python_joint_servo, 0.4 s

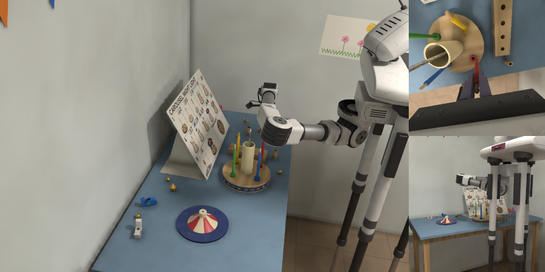R joints -43 101 84 129 77 88 -87, 575 -145 1004, -1 0 -100, -1 -100 0, 11. Torso joints 679. Base. Camera 508 1432 1912, 18 -84 -51, -97 -23 3
arm.servo_j([-0.746, 1.766, 1.459, 2.257, 1.343, 1.529, -1.511])
arm.gripper.move(0.011)
torso.move(0.679)
base.move(0.000, 0.000, 0.000)

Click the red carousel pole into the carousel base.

arm.servo_j([-0.787, 1.743, 1.484, 2.273, 1.384, 1.518, -1.483])
arm.gripper.move(0.000)
torso.move(0.678)
